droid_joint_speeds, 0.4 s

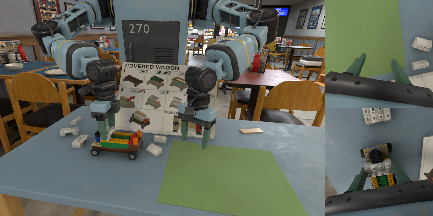R joints 79 21 -91 81 -113 76 -25, 476 -93 75, 0 0 -100, -100 4 0, 62. L joints 89 33 -108 84 -102 63 -158, 490 201 67, 1 0 -100, -55 -83 0, 65. Torso joints 486. Base. Camera 1044 137 401, -92 -7 -37, -9 100 2

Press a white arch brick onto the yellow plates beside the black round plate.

[-0.02, -0.01, -0.01, -0.04, -0.01, -0.03, -0.02, 0.53, 0.00, 0.00, 0.00, -0.01, 0.00, 0.00, 0.00, 0.41, -0.001, 0.000, 0.000, 0.000]
